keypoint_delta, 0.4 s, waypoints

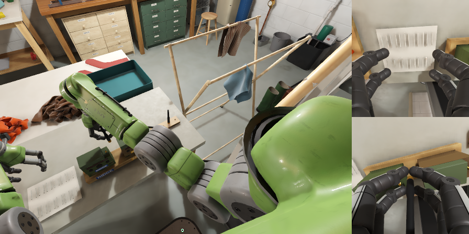R -292 587 376, 0 100 1, 94 -1 33, 0, tips 19 -9 145, 18 6 144, -18 12 146, -18 -13 146. L -542 603 223, 0 100 0, 88 0 47, 66, tips 18 41 147, 18 -41 147, -18 -41 146, -18 41 146. Base. Camera 1622, 0 78 62, 100 0 0

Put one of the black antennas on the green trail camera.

R478512465501500495499500501t500500500i500499500m500492497r500507498 L500500500504500502496500498i500499500m500499500r500501500 B500500500
